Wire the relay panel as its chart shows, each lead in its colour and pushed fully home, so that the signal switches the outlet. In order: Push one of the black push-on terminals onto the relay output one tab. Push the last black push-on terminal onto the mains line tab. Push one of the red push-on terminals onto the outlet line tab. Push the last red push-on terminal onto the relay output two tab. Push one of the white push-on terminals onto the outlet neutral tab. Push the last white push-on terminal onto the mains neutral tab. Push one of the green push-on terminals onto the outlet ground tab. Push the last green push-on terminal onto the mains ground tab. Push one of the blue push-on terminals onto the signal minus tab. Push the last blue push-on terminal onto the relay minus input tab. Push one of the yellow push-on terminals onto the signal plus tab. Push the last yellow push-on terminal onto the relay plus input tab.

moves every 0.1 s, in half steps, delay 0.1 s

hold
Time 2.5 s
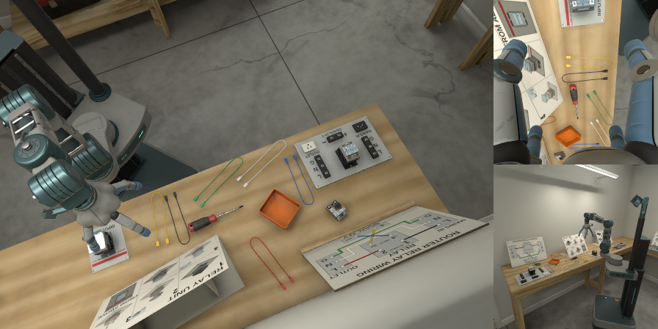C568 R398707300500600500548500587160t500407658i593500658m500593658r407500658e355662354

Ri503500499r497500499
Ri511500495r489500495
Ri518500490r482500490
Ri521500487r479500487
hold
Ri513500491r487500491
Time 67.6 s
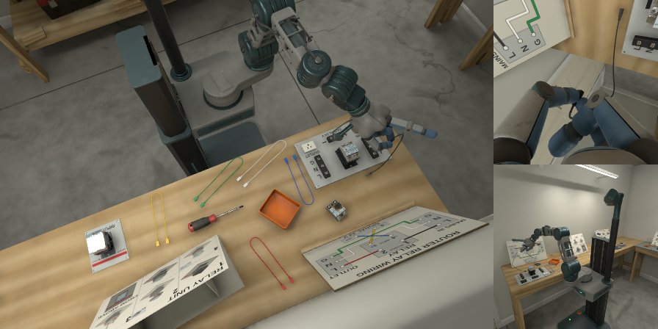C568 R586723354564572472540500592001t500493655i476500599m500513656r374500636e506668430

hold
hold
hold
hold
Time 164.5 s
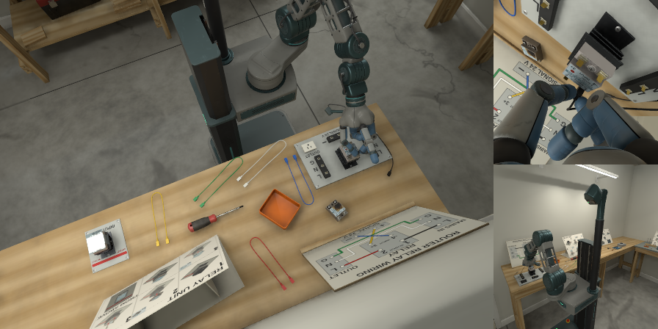C568 R574758364514572432598500519004t500488659i476500596m500511655r374500636e541667459

R500500500t500508497
Rt500510495
Rt500511494
Rt500512493
Rt500512492
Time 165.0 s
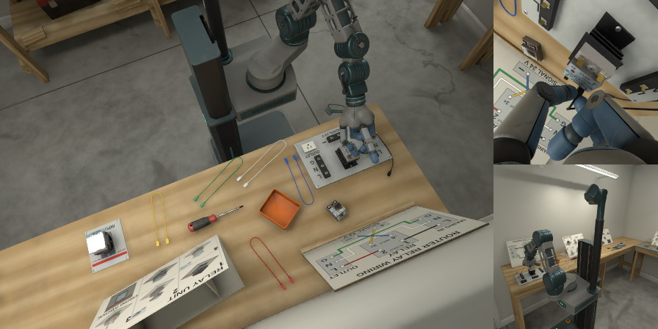C568 R574758364514572432598500519001t500490658i476500596m500510655r374500636e541667459

hold
hold
hold
R503502500
R503510500
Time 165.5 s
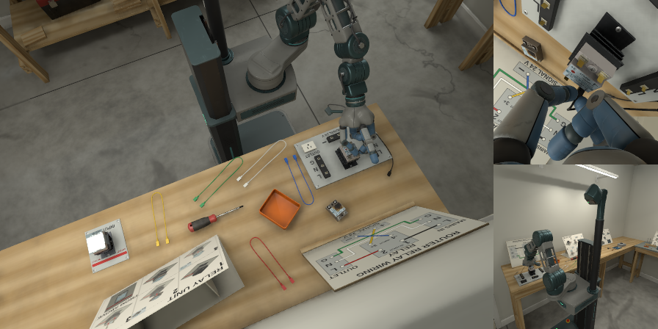C568 R574758364514572432598500519001t500490657i476500596m500510655r374500636e541667459

R501516502
R501522502
R501528502t500500502
R502528503
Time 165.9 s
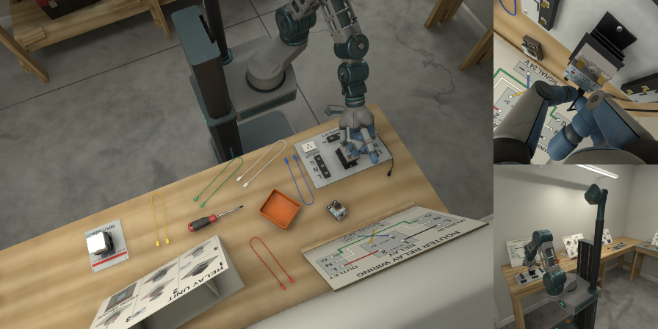C568 R574759363514571431598499519000t500491656i476500596m500510655r374500636e541667458

R501524504t500500502
R496508501504500502500t500507498
R497494500t500512495
R497494500t500516491
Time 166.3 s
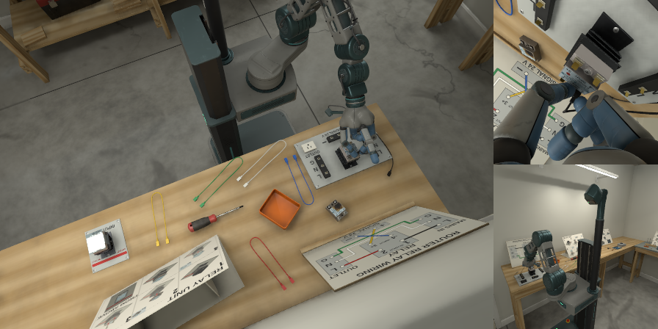C568 R575760364514572432598499520005t500485661i476500596m500509654r374500636e541667458

R497496500t500517490
hold
Rt500515490
Rt500515490
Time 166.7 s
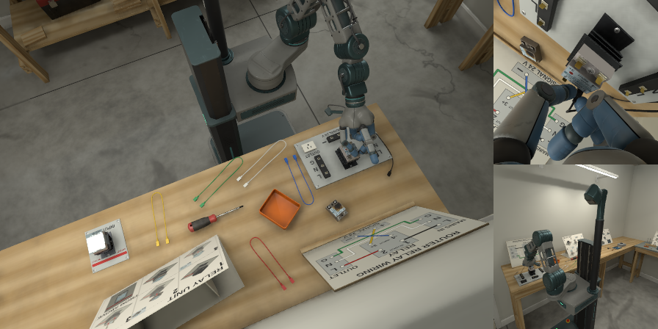C568 R574759364514573433598499520003t500489659i476500596m500511655r374500636e541667458

hold
hold
hold
hold
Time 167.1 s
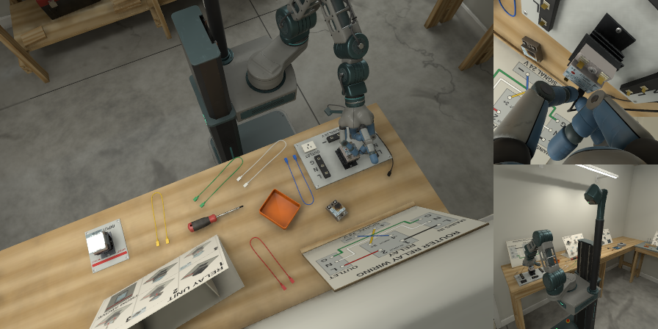C568 R574759364514572432598500520001t500491656i476500596m500512656r374500636e541667459

Rt500491499m500506500
hold
Rt500491499m500506500
Rt500491500m500506500
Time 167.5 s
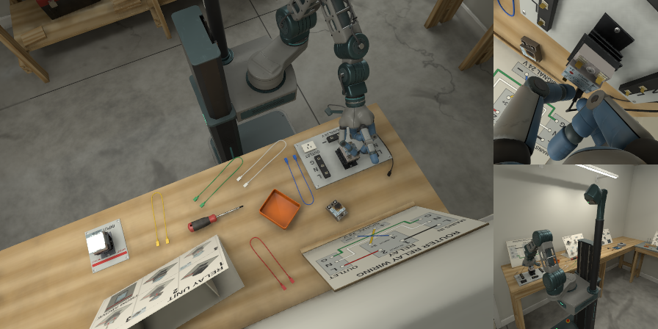C568 R575759364514573433598500520012t500484655i476500596m500516656r374500636e541667458

Rt500496502m500505501
Rt500499502m500503501
Rm500501501
Rt500501501
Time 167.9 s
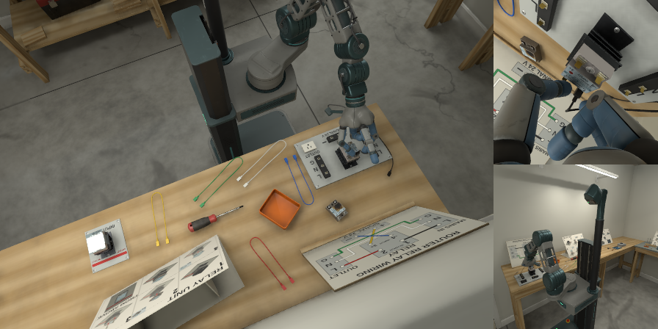C568 R575759364514573433598499520022t500479657i476500596m500521657r374500636e541667458

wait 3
R502498499
hold
R500496500
hold
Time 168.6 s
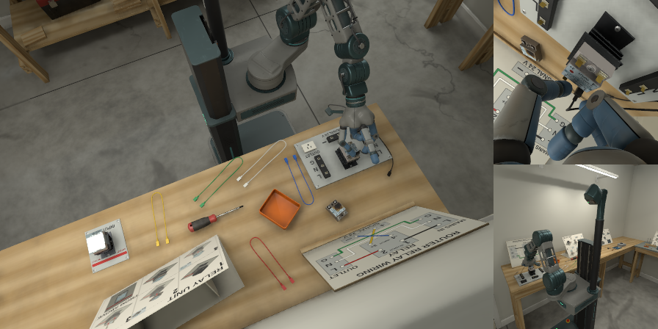C568 R575759364514573433598499520022t500480658i476500596m500520657r374500636e541667458

hold
hold
Rt500510500m500494500
Rm500491498
Rt500509500m500490497
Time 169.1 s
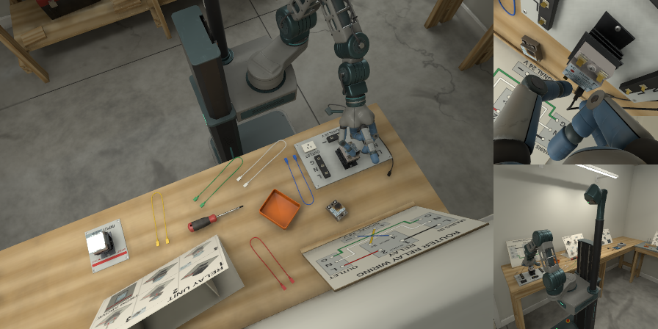C568 R575758364514573433598499520019t500482658i476500596m500520657r374500636e541667459

Rm500489496
Rt500505499m500489496
R503500500498500501500t500507497m500489495
Rt500508496m500489495
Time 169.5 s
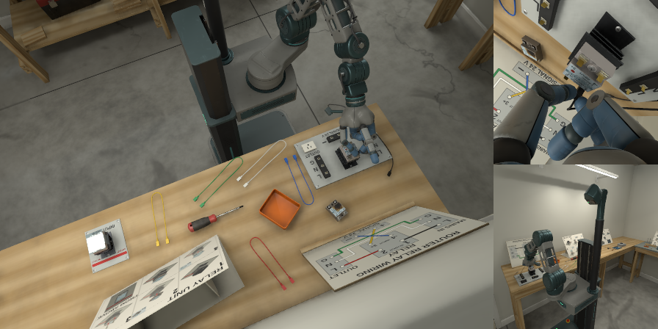C568 R574758364514573433598500520003t500488659i476500596m500510655r374500636e541667459

Rt500509495
Rt500510494
Rt500511492
Rt500512492
hold
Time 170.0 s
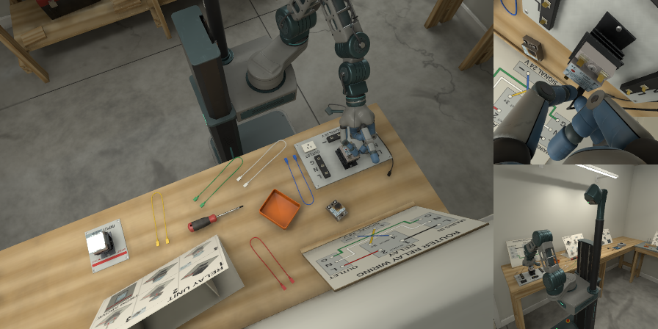C568 R574758364513572432598500520001t500490658i476500596m500510655r374500636e541667459

R501500502
hold
R501502502
R500506500
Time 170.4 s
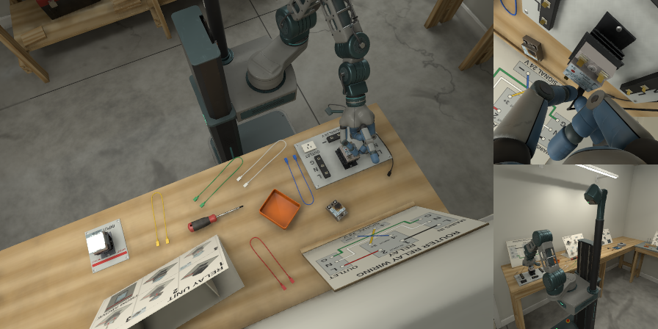C568 R574758364513572432598500520001t500490657i476500596m500510656r374500636e541667459

R501514502
R501520502
R501526502503500500500t500500501
R501528502t500500502
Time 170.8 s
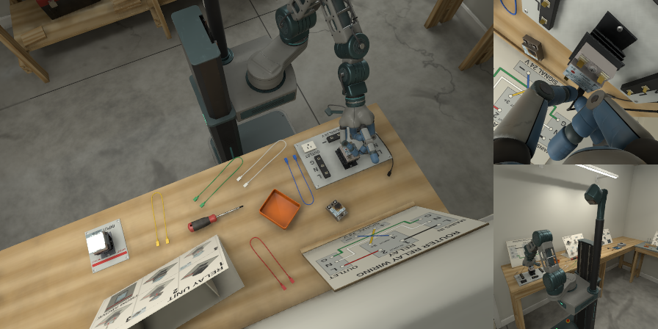C568 R574759363514571431598500520000t500490656i476500596m500510656r374500636e541667458

R500528503
R497518502t500507500
R496498501t500512496
R497494500t500516493
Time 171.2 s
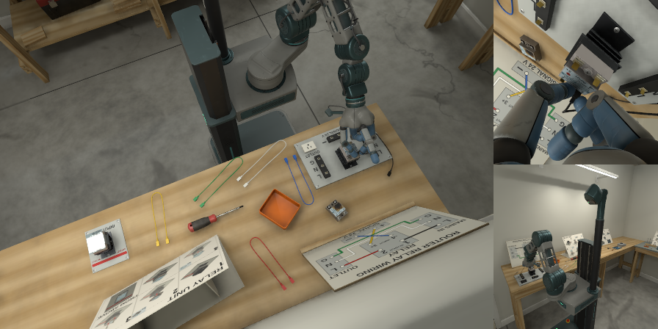C568 R575760364514571431598500520005t500486661i476500596m500509655r374500636e541668458

R499494498t500518490
Rt500515491
Rt500512492
Rt500509493
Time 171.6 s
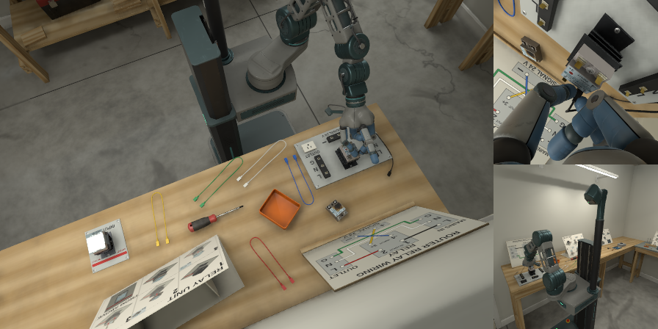C568 R574759364514572432598500520004t500488660i476500596m500511656r374500636e541667458

Rt500509493
R500500500
hold
hold
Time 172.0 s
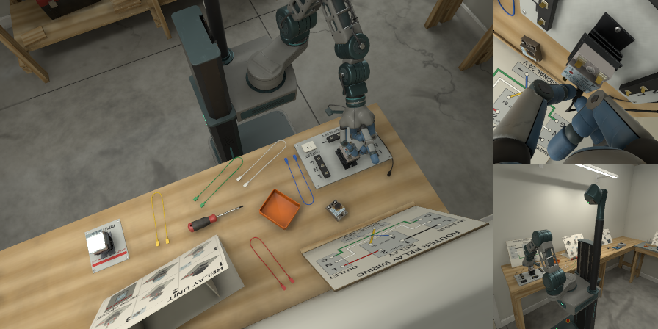C568 R575759364514572432598500520004t500488658i476500596m500511656r374500636e541667458

Rt500491498m500506500
hold
Rt500491498m500506500
Rt500493501m500506500
Rt500499502m500506501
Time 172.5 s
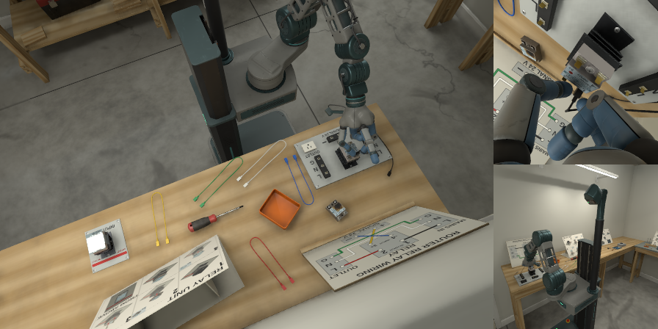C568 R575759364514572432598500520017t500479656i476500596m500515656r374500636e541667458

Rt500502502m500504501
hold
Rm500500501
hold
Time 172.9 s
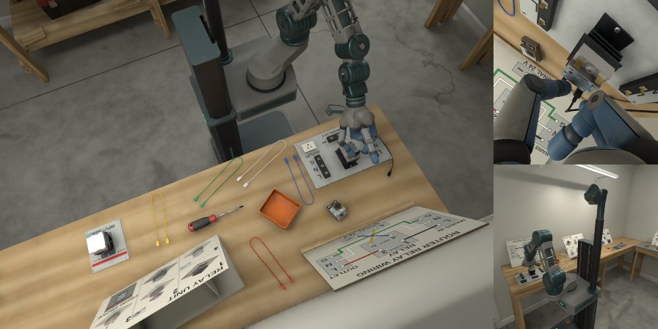C568 R575759364514572432598500520022t500479658i476500596m500520657r374500636e541667458

hold
R500498500
hold
R500496500501500502500
R500496500
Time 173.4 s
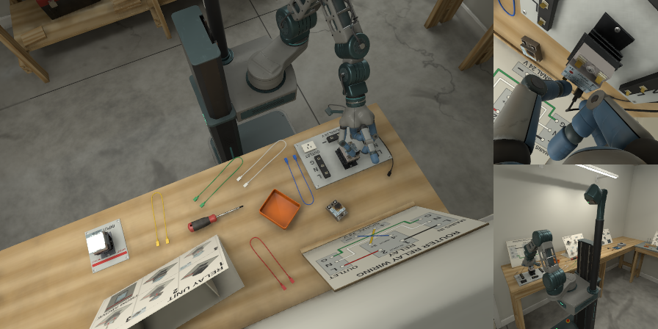C568 R575759364513573433598500520022t500480658i476500596m500520657r374500636e541667458

hold
R500500500
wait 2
Rt500511500m500489497
hold
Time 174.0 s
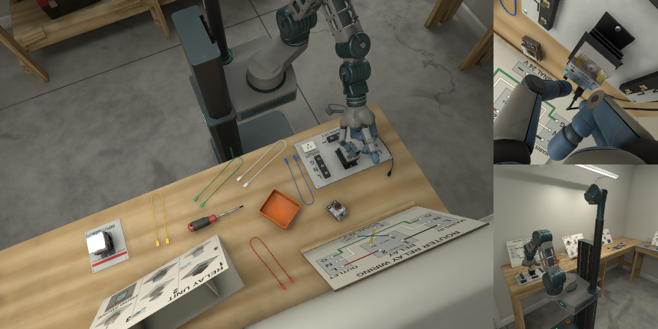C568 R575758364513573433598501520021t500480658i476500596m500520657r374500636e541667459

Rm500489497
Rt500505499m500489496
Rt500506498m500489495
Rt500508496m500489494
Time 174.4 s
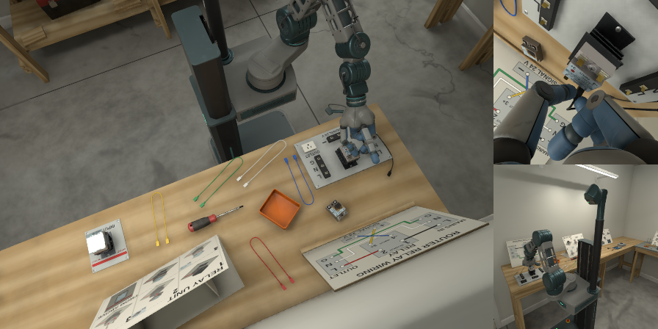C568 R575758364513573433598501520003t500488659i476500596m500510655r374500636e541667459

Rt500510495
Rt500511493
Rt500512492
Rt500513492
hold
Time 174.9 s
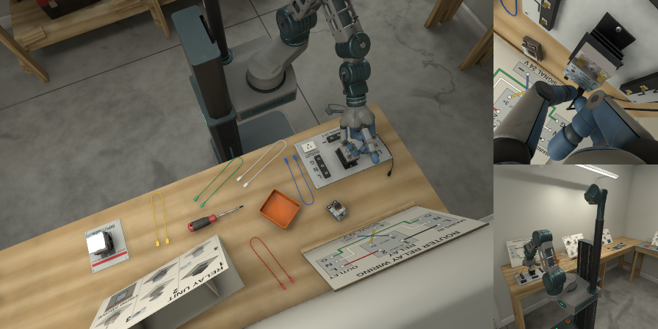C568 R574758364513573433598501520001t500490657i476500596m500510655r374500636e541667459

hold
Rt500492500m500506500
Rt500490499
Rm500506500
Rm500506501
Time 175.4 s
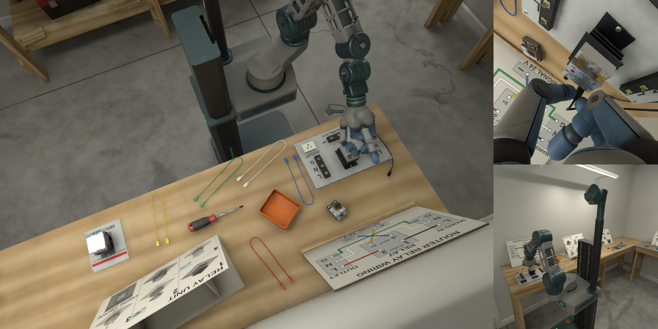C568 R575758364513573433598501520009t500485656i476500596m500513655r374500636e541667459

Rt500501501m500502501
Rt500503502m500500502
hold
Rt500502500
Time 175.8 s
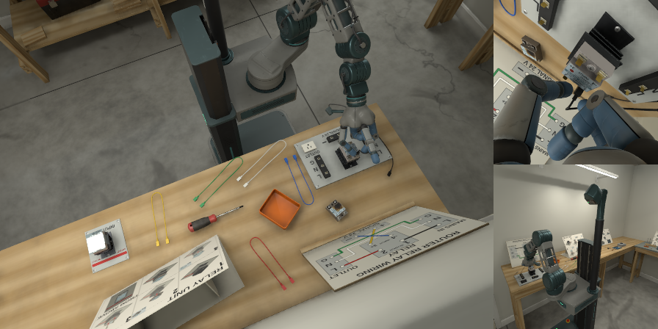C568 R575758364513573433598501520016t500482657i476500596m500517656r374500636e541667459

hold
hold
R500496500
R500492503
R499484506
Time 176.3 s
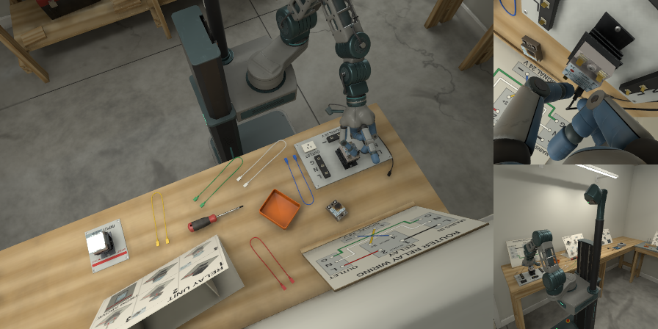C568 R575758364513573433598501520013t500484657i476500596m500516657r374500636e541667459

R497478510
R497468512
R495460517
R497458518
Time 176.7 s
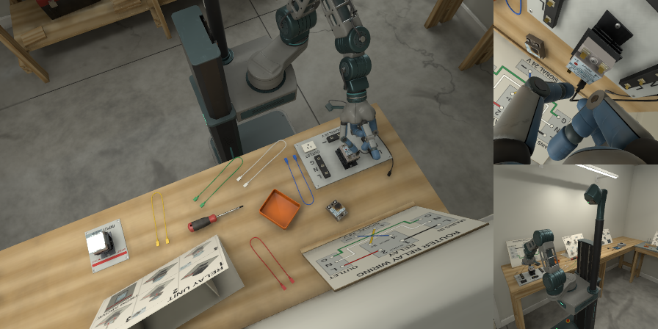C568 R574754366513573433598501520013t500484657i476500596m500516657r374500636e539665462

R497460518
R498470514
R499480508
R500490503
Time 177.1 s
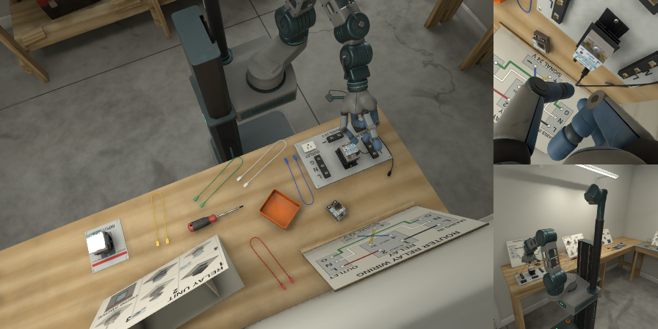C568 R573745369513573433598500520013t500484657i476500596m500516657r374500636e535663469

hold
hold
hold
R506486501508502501500t500487493i540500557m500515489r502500502
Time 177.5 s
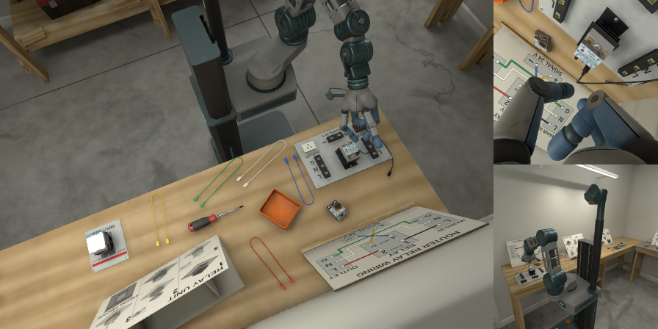C568 R573744370513573433598501520013t500484657i476500596m500516657r374500636e535663469

R512470503517506502500t500484479i619500561m500517470
R522452503528510503500t500485472i646500532
R528440503534510504500t500493478m500507479
R524444501531508504500t500502489i562500474m500496492
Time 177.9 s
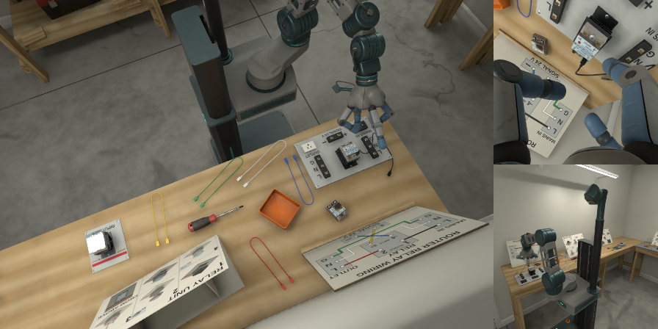C568 R577737371509582443599500515042t500469634i587500660m500531632r376500638e537663468

R517460502522506503500t500508497m500491498
R510480503512504503500t500512499m500487499
Rt500505499m500497499
Rt500503497i498500502m500495496r503500503
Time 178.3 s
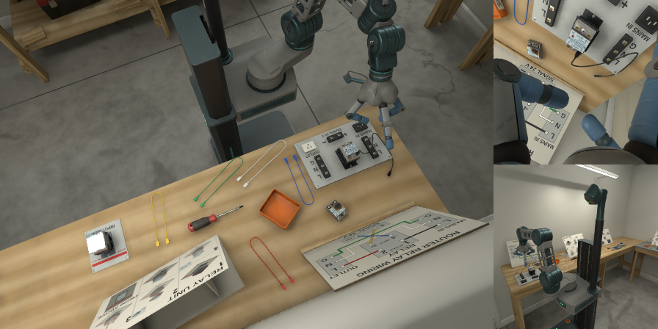C568 R580730372505589455599500511025t500478628i623500639m500522628r376500638e541663463

Rt500504500i501500499m500496500r500500501
Rt500504498i498500502m500494497r502500502
Rt500507495i495500504m500490493r504500504
R500500500502502499500t500502501i501500499m500499502r499500499
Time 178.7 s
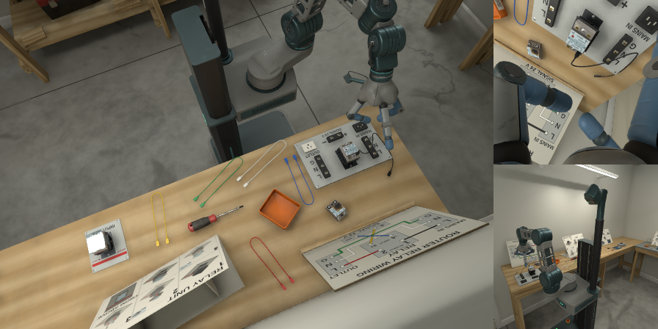C568 R580730372505589455599500511017t500482626i623500639m500517625r377500639e542664463

R502500499500504497500t500501500i499500501m500498500r500500499
R503502498501510494500t500497504i504500497m500504505r497500497
R505502496503516490500t500499502m500502503
R506502495503520488500
